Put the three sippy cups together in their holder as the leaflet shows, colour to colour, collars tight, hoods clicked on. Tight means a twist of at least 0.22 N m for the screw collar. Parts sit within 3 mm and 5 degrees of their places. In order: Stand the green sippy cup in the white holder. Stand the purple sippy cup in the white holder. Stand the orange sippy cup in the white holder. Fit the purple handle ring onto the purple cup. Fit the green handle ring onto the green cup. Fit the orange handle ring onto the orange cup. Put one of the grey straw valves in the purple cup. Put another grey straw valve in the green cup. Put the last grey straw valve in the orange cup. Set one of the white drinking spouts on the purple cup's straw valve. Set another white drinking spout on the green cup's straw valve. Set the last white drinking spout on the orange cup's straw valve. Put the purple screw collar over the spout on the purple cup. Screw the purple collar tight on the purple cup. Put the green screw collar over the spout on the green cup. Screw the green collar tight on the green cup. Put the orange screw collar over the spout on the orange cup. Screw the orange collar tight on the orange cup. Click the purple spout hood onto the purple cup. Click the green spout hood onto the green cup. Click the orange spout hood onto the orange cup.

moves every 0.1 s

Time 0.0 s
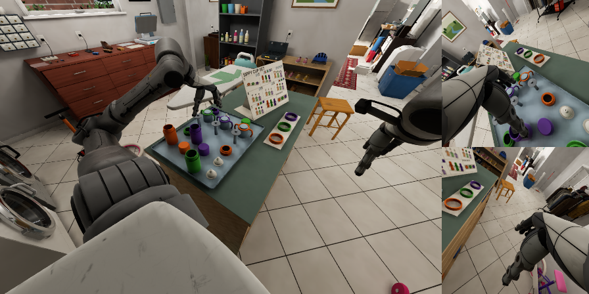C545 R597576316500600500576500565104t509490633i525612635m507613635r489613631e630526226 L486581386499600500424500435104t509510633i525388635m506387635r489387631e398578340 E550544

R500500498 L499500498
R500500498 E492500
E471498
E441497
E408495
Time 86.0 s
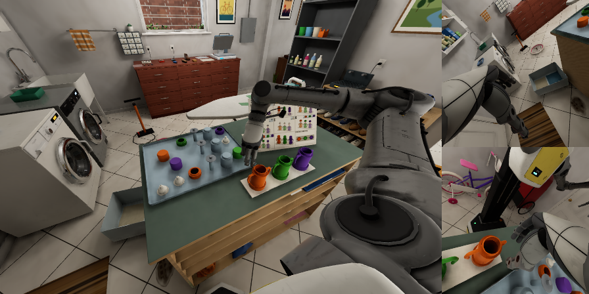C540 R529605358501600499457500410041t514521634i526578636m507578636r489544571e609545339 L341582253500600500545500411104t509510633i525388635m506387635r489387631e365580157 E473540

R457499518500519500500t501508500i500495500m500495500e476508519
R457502518501519501500t500502500i500496500m500496500
R456503518501519501500t500503500
R457503517501519501500i500497499m500498499
R456503518501519501500t500499500i500499500m500499500
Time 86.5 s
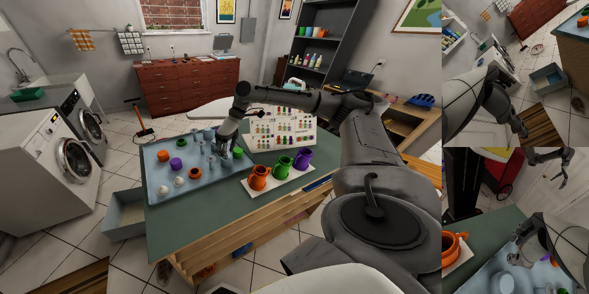C540 R505606368501600499429500430027t515528634i526572635m507572635r489544571e596550348 L341583252500600500545500411104t509510633i525388635m506387635r489387631e366580157 E473540

R458507517502519501500t500501500m500499500
R462512516502517501500t500506498i500497499m500497499r500500499e478509511
R472515512501513501500t500501500i500501500m499500500r500499500e483508508
R486516506t500500501i500501500m500501500r500499500e491508504
R497514501501502502500t500498501r500500501
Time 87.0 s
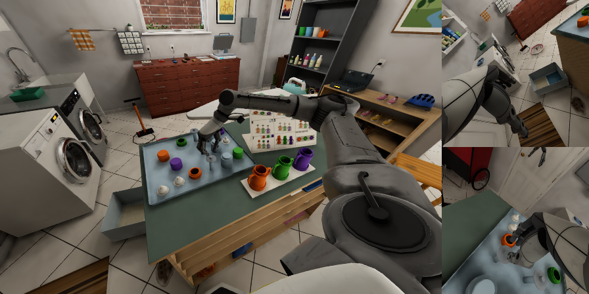C540 R488612375501600499413500450025t515530634i526571635m507571635r489543571e586555353 L341583252500600500545500411104t509510633i525388635m506387635r489387631e366580157 E473540

R501509500
R502505499r500501500
R502502499501500500500
hold
hold
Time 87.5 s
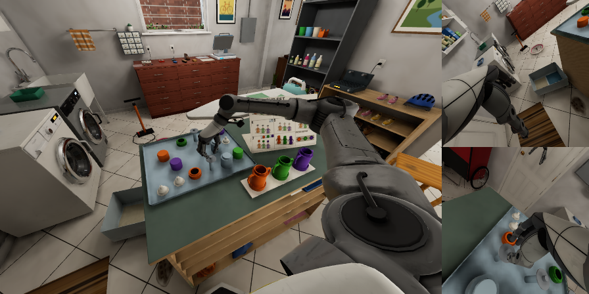C540 R488615375500600500413500450026t515530634i526571635m507572635r489544571e586556352 L341583252500600500545500411104t509510633i525388635m506387635r489387631e366580157 E473540

hold
hold
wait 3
R501505501t500503500i500498500m500497500
R502511501t500502500i500499500m500499500
R502514500500501500500t501508498i500497499m500497499r500500498
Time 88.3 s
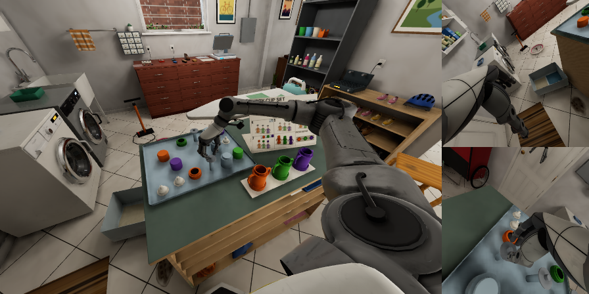C540 R488618376500600500413500451022t515532634i526570635m507570635r489544571e586558352 L341583252500600500545500411104t509510633i525388635m506387635r489387631e366580157 E473540

R501513499t500501500i500498500m500498500r500499500
R501509499t500503500i500496500m500496500
Rm500496501r500500501
R501503500i500496501m500496501
Rt500503500i500496500m500495500
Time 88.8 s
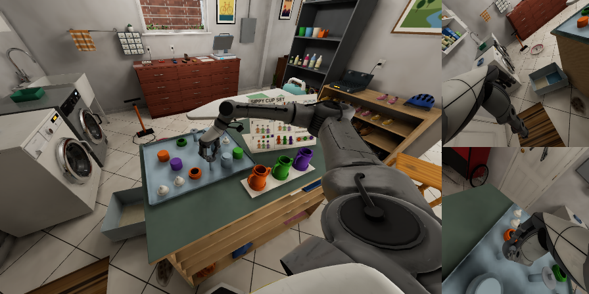C540 R488621376500600500413500451014t516535634i526566636m507565636r489543571e586559353 L341583253500600500545500411104t509510633i525388635m506387635r489387631e366580157 E473540

Rt500501500i500495500m500495500
Rt500499500i500493499m500494499
Rm500495500
Ri500494500m500495500
Ri500495500m500501500
